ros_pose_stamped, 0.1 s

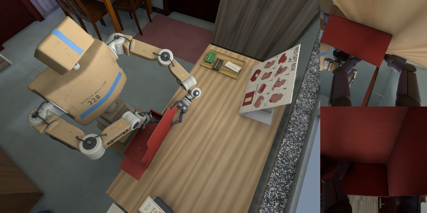R 375 93 15, 1 50 -86, -100 -2 -3, 107, tips 0 -64 145, 0 59 147. L 479 103 65, -24 -90 -36, 91 -8 -41, 50, tips 0 31 146, 0 -35 147. Base. Camera 701 -178 962, -32 33 -89, 83 54 -10
right_pose: {position: {x: 0.3746, y: 0.0926, z: 0.0148}, orientation: {x: -0.692, y: 0.673, z: 0.178, w: 0.191}}
right_gripper: {position: 0.1070}
right_thumb: {thumb_x: 0.0000, thumb_y: -0.0645, thumb_z: 0.1451}
right_index: {index_x: 0.0000, index_y: 0.0591, index_z: 0.1465}
left_pose: {position: {x: 0.4790, y: 0.1033, z: 0.0649}, orientation: {x: 0.522, y: 0.639, z: -0.515, w: 0.234}}
left_gripper: {position: 0.0503}
left_thumb: {thumb_x: 0.0000, thumb_y: 0.0314, thumb_z: 0.1456}
left_index: {index_x: 0.0000, index_y: -0.0355, index_z: 0.1466}
base: {forward: 0.0000, left: 0.0000, turn_left: 0.000}

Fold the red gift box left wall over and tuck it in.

right_pose: {position: {x: 0.3684, y: 0.0867, z: 0.0176}, orientation: {x: -0.690, y: 0.664, z: 0.207, w: 0.199}}
right_gripper: {position: 0.1071}
right_thumb: {thumb_x: 0.0000, thumb_y: -0.0615, thumb_z: 0.1461}
right_index: {index_x: 0.0000, index_y: 0.0601, index_z: 0.1465}
left_pose: {position: {x: 0.4773, y: 0.1063, z: 0.0588}, orientation: {x: 0.527, y: 0.637, z: -0.509, w: 0.238}}
left_gripper: {position: 0.0351}
left_thumb: {thumb_x: 0.0000, thumb_y: 0.0300, thumb_z: 0.1455}
left_index: {index_x: 0.0000, index_y: -0.0234, index_z: 0.1454}
